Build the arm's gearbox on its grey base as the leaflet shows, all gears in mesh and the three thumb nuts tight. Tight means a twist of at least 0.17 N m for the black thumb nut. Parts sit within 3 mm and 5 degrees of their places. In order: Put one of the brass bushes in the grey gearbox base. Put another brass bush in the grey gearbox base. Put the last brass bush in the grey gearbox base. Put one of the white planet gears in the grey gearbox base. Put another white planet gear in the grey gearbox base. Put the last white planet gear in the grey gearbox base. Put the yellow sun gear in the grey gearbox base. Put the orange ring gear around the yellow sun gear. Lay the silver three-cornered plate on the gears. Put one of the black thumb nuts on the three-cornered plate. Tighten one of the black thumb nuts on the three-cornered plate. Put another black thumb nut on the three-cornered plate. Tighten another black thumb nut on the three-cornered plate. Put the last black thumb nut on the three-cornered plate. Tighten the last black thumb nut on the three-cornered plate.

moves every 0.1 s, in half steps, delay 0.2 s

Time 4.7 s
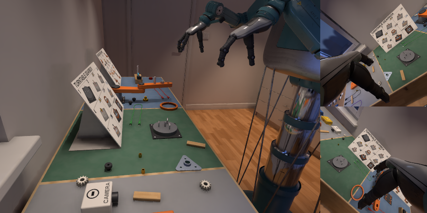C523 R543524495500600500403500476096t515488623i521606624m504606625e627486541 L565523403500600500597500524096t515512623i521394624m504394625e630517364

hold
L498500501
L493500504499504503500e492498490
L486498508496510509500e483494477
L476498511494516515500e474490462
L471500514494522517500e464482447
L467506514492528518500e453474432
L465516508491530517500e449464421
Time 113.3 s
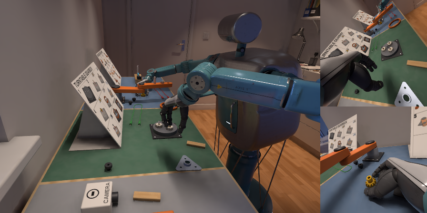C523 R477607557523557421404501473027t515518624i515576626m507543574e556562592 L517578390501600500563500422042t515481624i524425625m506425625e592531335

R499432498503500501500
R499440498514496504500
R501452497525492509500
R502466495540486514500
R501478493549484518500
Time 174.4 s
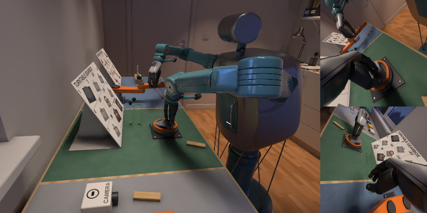C523 R497578514500600500450500413017t515531625i524562625m506563625e551540592 L517594433500600499528499404025t517473624i524433626m506433625e560523354

L503500501500450500500e506454524
L503500501502444499500e502504495
L500500500500438500500t499500500e492542477
L497500499501436502500e483554482
L496500500501426502500e470554499
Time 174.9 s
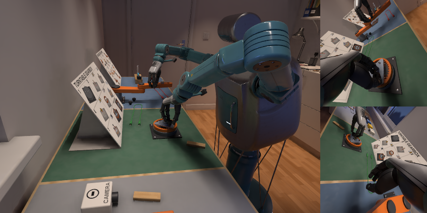C523 R497578514500600500450500413017t515531625i524562625m506563625e551540592 L518594433501600499569499428025t517473624i524433626m506433625e562510359

L498498501500406500500m501500500
L498498501500392500500
L499498503499386503500
L500502500498384501500e438488607
L500502500497384499500e450482608
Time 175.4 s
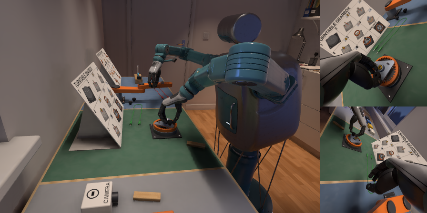C523 R497578514500600500450500413017t515531625i524562625m506563625e551540592 L517593433501600500600499495025t516473624i524433626m507433625e553519363

L500500500497384499500
L501502502498384501500e467510585
L503504501500384500500
L503504501499386498500e486500565
L500504500499406498500e499476556
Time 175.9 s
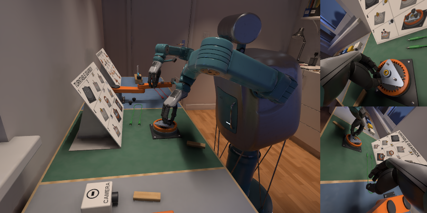C523 R497578514500600500450500413017t515531625i524562625m506563625e551539591 L517593433499600500545500589025t516473624i524433626m507433625e539520391

L498500501498450501500
hold
hold
hold
L500500500500502500500t499499500i500504499m500502500
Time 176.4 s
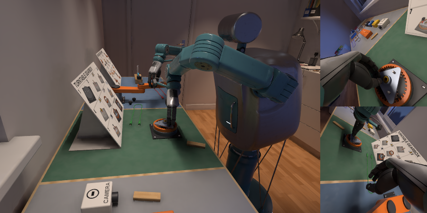C523 R497578514500600500450500413017t515531625i524562625m506563625e551539592 L517594433500600499493501600025t516473624i524433626m507433625e539517399

L500500500500506500500t499496500i500507499m500505500
L500500500502514499500i500506500
L500500500502526499500t500496500i500502500m500505500
L501500502500558500500t500498499m500501499
L501500502500592500500t501493498i499503498m499503498e516476471
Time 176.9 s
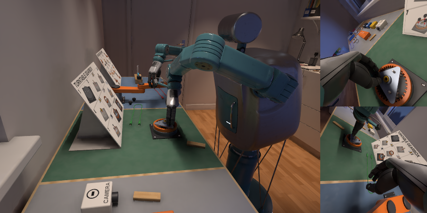C523 R497578514500600500450500413017t515531625i524562625m506563625e551539592 L517594433500600500501500600019t515471624i525437626m507436626e539517398

L500500500500610500500t500489497i498506498m499505497
L500500500500612500500t500489497m500506498
L500500500500612500500t500489497m500506498e532484418
L500500500502612499500
L500498500502612499500e548502402
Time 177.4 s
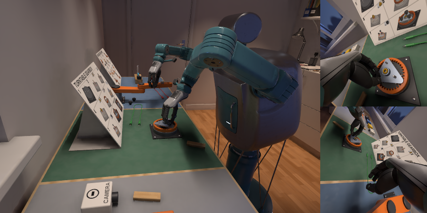C523 R497578514500600500450500413017t515531625i524562625m506563625e551539592 L517594433500600499576500565017t516469624i523438625m506437625e543512388

L498500501500612500500
L498500501500614500500e559510408
L500500500500610500500
L500500500502586499500
L498500501502562499500t499488497e523484485
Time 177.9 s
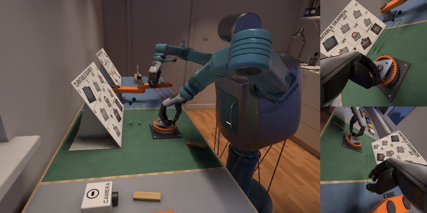C523 R497578514500600500450500413017t515531625i524562625m506563625e551539592 L517594433500600499591499459016t516470624i523439625m506438625e559513361

L498500501502550499500e513468511
L498500501500548500500
L498500501500546500500e501490506
L497498502500546500500e496534477
L498500501500548500500e491576459
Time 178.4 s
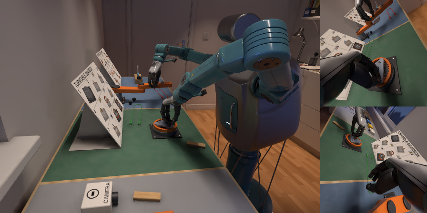C523 R497578514500600500450500413017t515531625i524562625m506563625e551540592 L517594433500600499564499424016t515470624i523439625m506438625e562508361

L498500501500550500500t499487496m500503499
L498500501500552500500e488588470
L499500503500566500500e478596485
L498500501501590497500
L498500501501608497500
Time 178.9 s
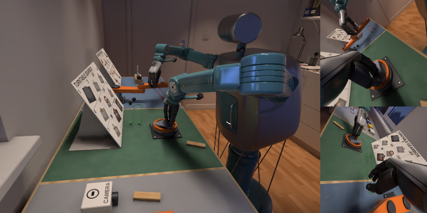C523 R497578514500600500450500413017t515531625i524562625m506563625e551540591 L517594433499600499525499403016t516470624i523439625m506439625e561523353

L499500503502616499500t497488497
L499500503502616499500e437526576
L499500503499614498500
L500498504497614499500e445502595
L500498504497616499500e453490597
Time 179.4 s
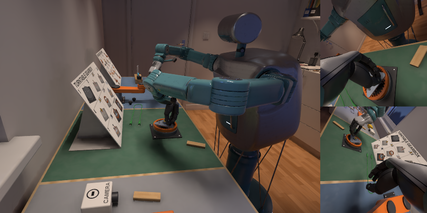C523 R497578514500600500450500413017t515531625i524562625m506563625e551540591 L517594433499600500427500431016t515469624i523438625m506438625e545540368

L500500504499616498500
L500500504499614498500e472490582
L502498503497586499500
L502498503497542499500e492486532
hold
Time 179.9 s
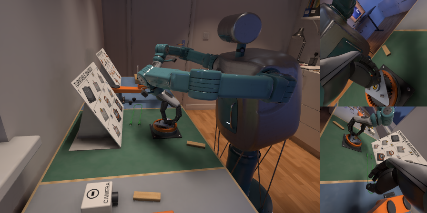C523 R497578514500600500450500413017t515531625i524562625m506563625e551540591 L517594433500600501401500515016t515469624i524437625m506437625e537538385

hold
Lt497490496m500505498
L501498502498498501500t498495498i500503499m500502499
L501498502498486501500t500501500i500499500m500499500
L502498503500448500500
L501498502500410500500t500502500i500498500m500499500e517504445
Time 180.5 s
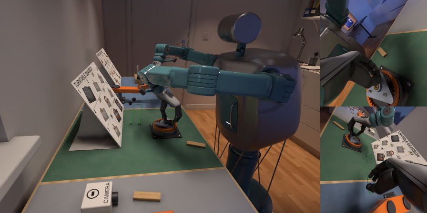C523 R497578514500600500450500413017t515531625i524562625m506563625e551540592 L517594433500600500403500524017t515469624i524437625m506437625e536536389

L502496499500390500500t500502500i499498500m500498500
L502496499500386500500t500502500m500497500e538494412
L502498499500386500500
L501498497500384500500e555486410
L501498497502384499500
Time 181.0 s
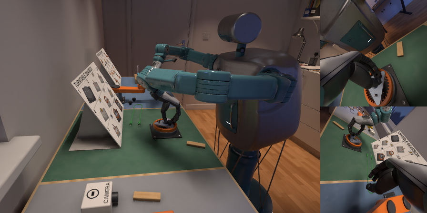C523 R497578514500600500450500413017t515531625i524562625m506563625e551540592 L517594433499600500413499451023t515472624i523434626m506434625e541537374

L502500499502386499500e563470428
L502500499503394501500t500501500
L500500500501400502500i501500500e550440467
L501500502500416500500e534422495
L501498502500434500500
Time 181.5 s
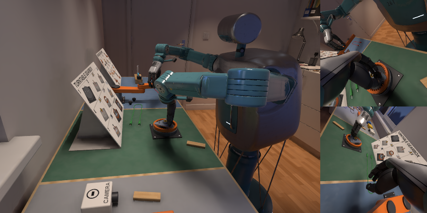C523 R497578514500600500450500413017t515531625i524562625m506563625e551540592 L517594433500600499497499400024t515473624i523434626m506433625e556530355

L503500501501446502500e517418527
L502502499500450500500e511428535
L502500499500450500500e506458524
L503498501500444500500e500506496
L501500502502438499500e491540480
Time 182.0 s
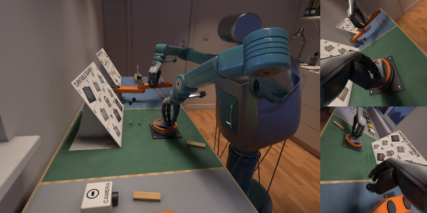C523 R497578514500600500450500413017t515531625i524562625m506563625e551540592 L517594433500600499558499418025t515474624i524434626m506433625e563509360

L496500500501436502500e481556483
L496498500501426502500e470554499
L500498500500406500500
L500500500500392500500
L498500501498386501500e434490599
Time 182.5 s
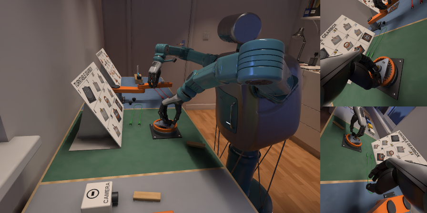C523 R497578514500600500450500413017t515531625i524562625m506563625e551540592 L517594433500600499591499458025t515474624i524434626m506433625e559518357

L498500501498384501500
L500500500498384501500e450486608
L502502499498384501500e461494602
L500502500497384499500
L503504501499384498500e473520567
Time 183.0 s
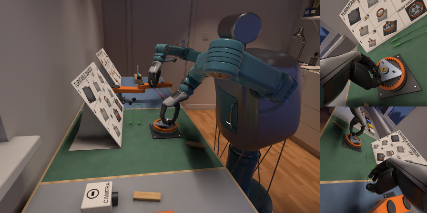C523 R497578514500600500450500413017t515531625i524562625m506563625e551540591 L517593433500600501584500554025t515474624i524434626m506433625e544518379

L503506501499386498500e485500568
L500504500498406501500e497478561
L499498503498450501500
L500498500500486500500
hold
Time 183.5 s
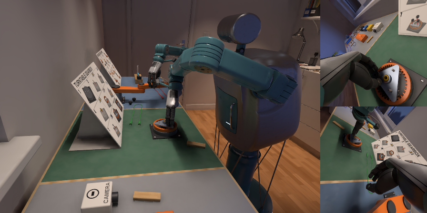C523 R497578514500600500450500413017t515531625i524562625m506563625e551540592 L517594433500600500500500600025t515474624i524434626m506433625e539518398

hold
L500500500500504500500t501498500i500503500m500502500
L500500500500506500500t501495500i500506500m500505500
L500500500500512500500i500506500
L500500500500524500500t500496500i500501500m500505500
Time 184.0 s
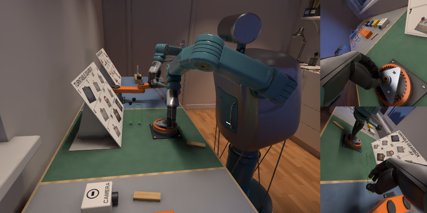C523 R497578514500600500450500413017t515531625i524562625m506563625e551540592 L517594433500600499494501600025t515473624i524434626m506433625e539517399

L500500500500558500500t500499499i499503499m500501499
L500500500500592500500t500494498i499505498m500503498e516474468
L500500500502610499500t500489497i499507498m500505498
L500500500502614499500t500487497i499507498m500506498e529476436
L500500500500612500500
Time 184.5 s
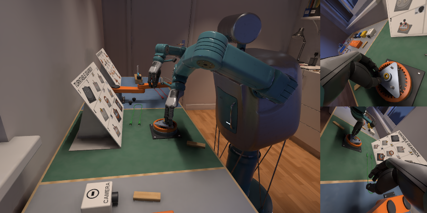C523 R497578514500600500450500413017t515531625i524562625m506563625e551540592 L517594433500600499534501594018t516470624i524438626m506437625e541514395

L500500500500612500500
L500500500500612500500e546504401
L500500500500614500500
L500500500500614500500e559514405
L500500500502608499500
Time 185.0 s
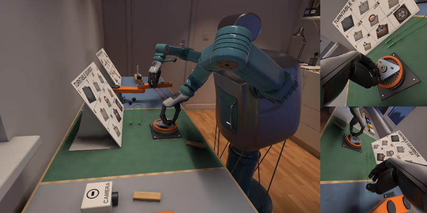C523 R497578514500600500450500413017t515531625i524562625m506563625e551539592 L517594433500600499600500509016t516470624i524439625m506438625e553512369

L498500501502586499500e539494460
L498500501502562499500
L498500501500550500500e512470509
L498500501500548500500
L498500501500548500500e500488509
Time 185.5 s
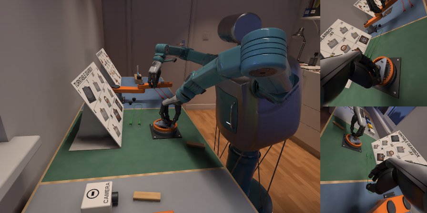C523 R497578514500600500450500413017t515531625i524562625m506563625e551540592 L517594433500600499580499439016t516470624i524439625m506438625e561512359

L497500502500546500500e496534480
L498500501500548500500
L498500501500548500500
L498500501500550500500t499486496m500503499
L498500501500562500500
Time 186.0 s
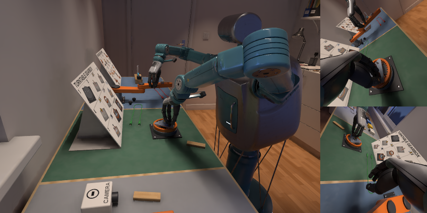C523 R497578514500600500450500413017t515531625i524562625m506563625e551540592 L517594433500600499543499410016t516470624i524439625m506439625e561518355

L498500501501582497500
L498500501501598497500e451558532
L499500503502608499500
L499500503500614500500t498488496m500504498
L499500503499616498500e438522585
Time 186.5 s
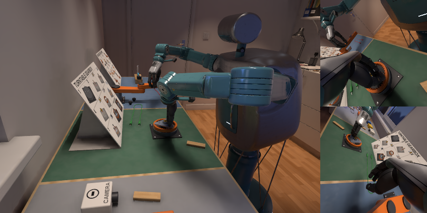C523 R497578514500600500450500413017t515531625i524562625m506563625e551540592 L517594433500600499486499401016t517469624i524439625m506438625e555531356

L499500503499616498500
L500498504499614498500e451504593
L500498504497614499500
L502498503498616501500e471496583
L501498502500598500500
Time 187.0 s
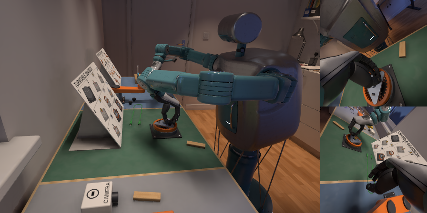C523 R497578514500600500450500413017t515531625i524562625m506563625e551540591 L517594433500600501408500460016t517469624i524438626m506438625e540537376

L501498502497556499500t497489496
hold
hold
hold
L502498503500498500500t499493498i499504499m500503499
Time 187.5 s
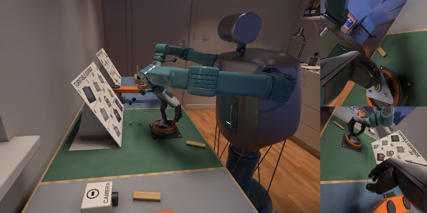C523 R497578514500600500450500413017t515531625i524562625m506563625e551539591 L517594433500600500403500524016t516469624i524438626m506437625e536537389

L502498503500486500500t500499500i500501500m500501500
L501496502500448500500t500501500i500499500m500499500e506498474
L501496502498410501500t500501500i500498500m500498500
L501496502498390501500t500502500i500498500m500498500e527498425
L501496502500386500500i500498500m500498500
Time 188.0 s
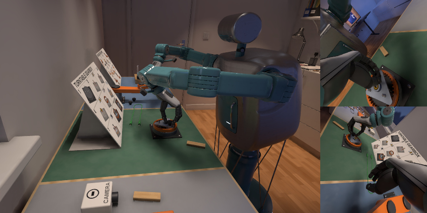C523 R497578514500600500450500413017t515531625i524562625m506563625e551539591 L517594433500600500400500509018t516470624i525437626m506437625e537537386

L502496499502384499500t500501500e546490410
L501500497502384499500
L501500497500384500500e562480415
L502500499500386500500
L502498499503394501500e558458447
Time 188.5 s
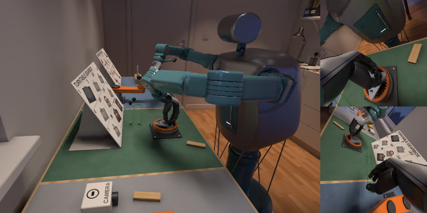C523 R497578514500600500450500413017t515531625i524562625m506563625e551540592 L517594433499600499440499420023t516473624i525434626m506434625e547535365

L502500499503400501500
L503500501501416502500
L501498502501436502500e522422515
L501500502502446499500
L500500500502450499500
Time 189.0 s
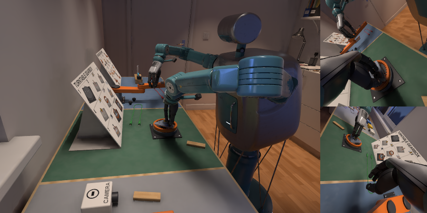C523 R497578514500600500450500413017t515531625i524562625m506563625e551540592 L517594433500600499528499404024t516473624i525434626m506434625e560523354

L503500501500452500500e504450532
L503500501499446498500t501499499e499496503
L500500500500440500500e491542480
L497500499501436502500t500499500i499498500e484556479
L497498499501426502500t499501501m500499500e472556495
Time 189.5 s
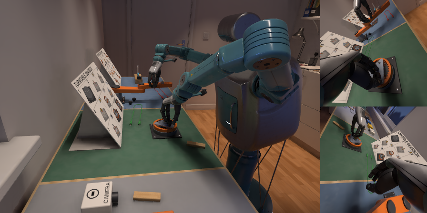C523 R497578514500600500450500413017t515531625i524562625m506563625e551539592 L518594433501600499568499427023t516473624i525434626m506434625e562509360

L498498501500408500500i499499500
L498498501500392500500
L498500501499386503500
L498500501498384501500e438492606
L500502500498384501500i500500499e448486609
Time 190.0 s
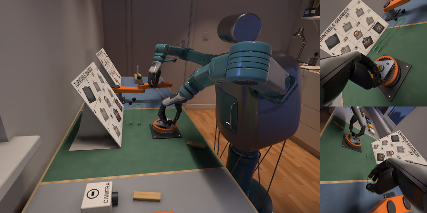C523 R497578514500600500450500413017t515531625i524562625m506563625e551540592 L517593433501600500600499493025t515473624i524432626m506433625e553518363

L503502501498384501500e461488602
L503502501497384499500
L501502502499384498500
L501504502499386498500e484506562
L500504500500404500500e496484555
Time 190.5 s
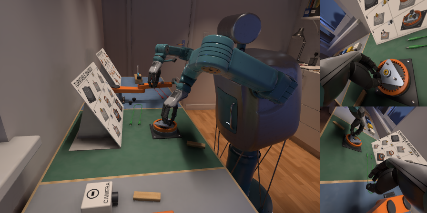C523 R497578514500600500450500413017t515531625i524562625m506563625e551540592 L517593433499600500556500583025t515473624i524433625m506433625e541518388

L500500500498446501500
L500500500500482500500
hold
hold
L500500500500504500500t500498500m500502500
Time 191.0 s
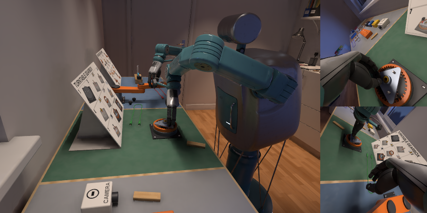C523 R497578514500600500450500413017t515531625i524562625m506563625e551540592 L517594433500600500493500600025t515473624i524433625m506433625e539518398

L500500500500508500500t500495500i500504500m500505500
L500500500500514500500m500505500
L500500500500524500500t500496500m500505500
L500500500500558500500t500501500i500504500m500500499e509482483
L500500500500592500500i500504500
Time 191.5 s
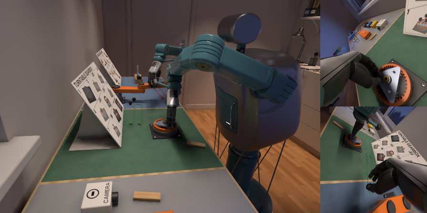C523 R497578514500600500450500413017t515531625i524562625m506563625e551540592 L517594433500600500501500600019t515470625i524436625m506436626e539517398

L500500500500610500500t500497499i500499500m500503499e522474449
L500502500500612500500t500491498i499501499m500506499
L498500501500612500500t501487496i499504498m500507498e531486421
L498500501502612499500t501486496i499505498m500507497
L500500500502612499500e549500399
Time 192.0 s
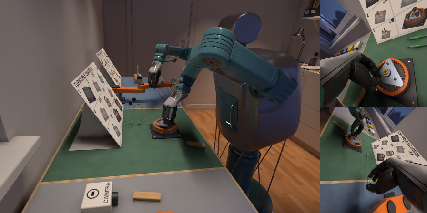C523 R497578514500600500450500413017t515531625i524562625m506563625e551540592 L517594433500600500569500572018t516470624i524437625m506437625e543512388

L500500500500612500500i500504499m500507497
L498498501500612500500e558512411
L500500500500608500500t500486496
L498500501502586499500e538498458
L499500503502564499500
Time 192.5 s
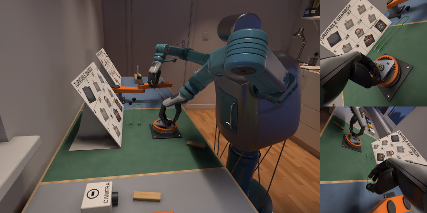C523 R497578514500600500450500413017t515531625i524562625m506563625e551540592 L517594433501600499598499479016t516469624i524438624m507438625e556513364

L499500503502552499500e514468508
L501500502500548500500
L498498501500546500500e502486508
L497500502500548500500e496534480
L497500504500550500500e490572462
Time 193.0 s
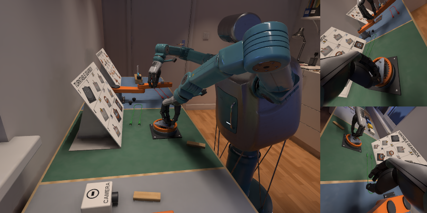C523 R497578514500600500450500413017t515531625i524562625m506563625e551540592 L517594433500600499568499427016t516469624i524438624m507438625e562508360

L499500503500550500500e489586460
L499498503502550499500e487586473
L499500503502566499500e475598489
L499500503500590500500
L498500501499608498500
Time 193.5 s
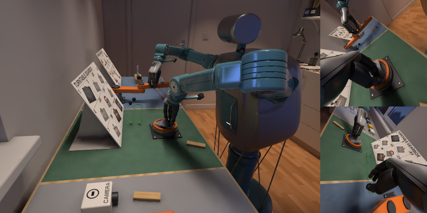C523 R497578514500600500450500413017t515531625i524562625m506563625e551540592 L517594433500600499530499405016t516470624i524438624m507439625e561524353

L499498503499614498500
L501498502501616497500e436524579
L501500502501616497500
L500500504499616498500e445502595
L502498503497614499500e454490594
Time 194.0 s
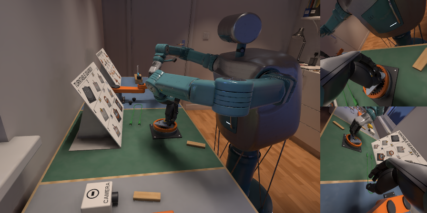C523 R497578514500600500450500413017t515531625i524562625m506563625e551539592 L517594433499600500443500418016t517469624i524437625m507438625e548539364

L502498503497614499500
L501498502497616499500e472488582
L501498502499588498500t498487496e484482557
L501498502497542499500
hold
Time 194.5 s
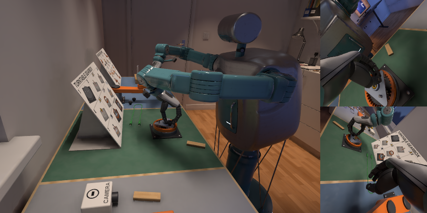C523 R497578514500600500450500413017t515531625i524562625m506563625e551540591 L517594433500600501400500507016t517469624i524437625m507438625e537538386

L501498502498502501500
Lt498490497i499504499m499507498
Lt498494499i499502500m500504499
L501498502500496500500t499498500i500501500m500501500
L501498502500482500500t500501500i500499500m500499500
